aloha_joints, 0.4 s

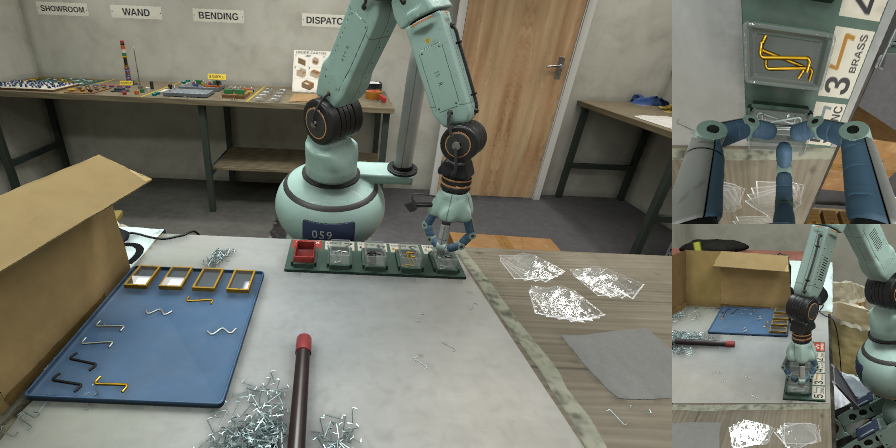R joints -44 18 128 -16 27 -99, 242 261 39, -1 0 -100, -92 40 1, 17, tips 0 -18 133, 14 8 132, -14 8 132. Torso joints 168. Base. Camera 1017 14 488, -89 1 -45, -1 100 4
[-0.764, 0.311, 2.234, -0.281, 0.476, -1.724, 0.12, 0.000, -0.018, 0.133, 0.014, 0.008, 0.132, -0.014, 0.008, 0.132, 0.168, 0.000, 0.000, 0.000]

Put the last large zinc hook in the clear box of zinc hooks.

[-0.764, 0.305, 2.235, -0.279, 0.481, -1.726, 0.14, 0.000, -0.017, 0.133, 0.015, 0.010, 0.133, -0.015, 0.009, 0.133, 0.168, 0.000, 0.000, 0.000]
